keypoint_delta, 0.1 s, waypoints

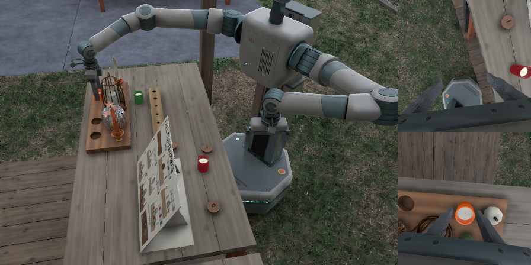R -524 1005 1325, 0 100 0, -11 0 99, 67. L 270 916 836, 1 100 0, -100 1 -1, 128. Base. Camera 1065, 1 70 72, 100 -2 0

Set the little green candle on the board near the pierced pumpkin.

R500431502500501500501501500 L503500500497499500497502502 B500500500
